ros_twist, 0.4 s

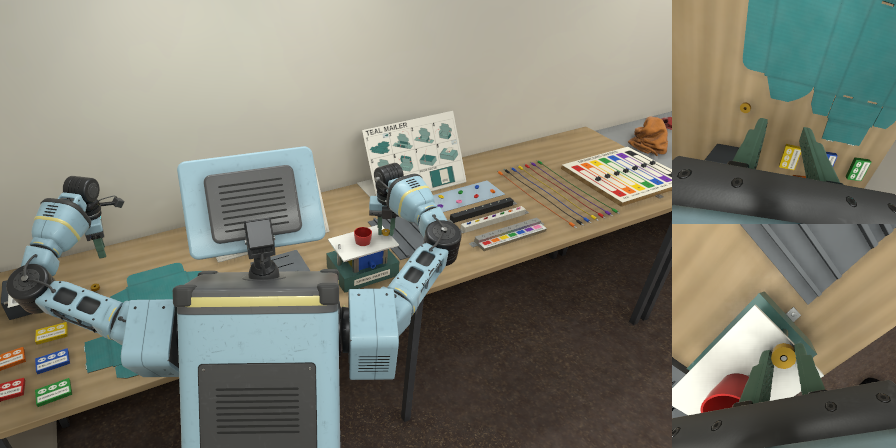R 621 -329 943, -1 0 -100, -10 -99 0, 27. L 459 532 1010, -1 0 -100, -91 -41 1, 41. Base. Camera -815 -170 2002, 81 0 -58, -1 -100 -1

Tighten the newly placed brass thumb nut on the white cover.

right_twist: {linear: {x: 0.001, y: -0.001, z: 0.000}, angular: {x: 0.00, y: -0.01, z: -2.11}}
right_gripper: {position: 0.015}
left_twist: {linear: {x: 0.000, y: 0.000, z: 0.000}, angular: {x: 0.00, y: 0.00, z: 0.00}}
left_gripper: {position: 0.041}
cmd_vel: {linear: {x: 0.000, y: 0.000}, angular: {z: 0.000}}
